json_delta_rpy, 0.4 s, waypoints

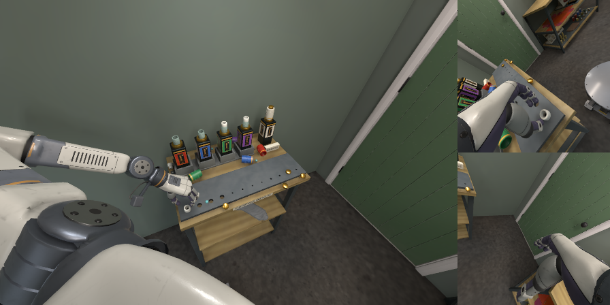R 427 -456 270, 0 0 -100, 100 0 0, 96, tips 15 -12 123, 21 106 124, 4 106 125, -13 107 122, -28 104 102. L 297 353 74, 0 0 -100, -57 82 0, 35, tips 15 -22 124, 23 -71 125, 6 -72 125, -10 -40 66, -21 -39 60. Base. Head 32 44. Camera 120 44 642, 61 38 -69, 53 -85 0

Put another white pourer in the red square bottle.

{"right": {"position": {"x": -0.1, "y": -0.2, "z": -0.1}}, "left": {"position": {"x": 1.1, "y": 0.3, "z": -14.5}, "rotation": {"roll": 0.0, "pitch": 0.0, "yaw": -0.1}, "thumb": {"thumb_x": 0.2, "thumb_y": -0.1, "thumb_z": 0.0}, "index": {"index_x": 0.0, "index_y": -0.1, "index_z": 0.0}, "middle": {"middle_x": 0.0, "middle_y": -0.5, "middle_z": 0.4}, "ring": {"ring_x": 0.0, "ring_y": 0.0, "ring_z": -0.5}, "little": {"little_x": 0.3, "little_y": 0.0, "little_z": 0.2}}}
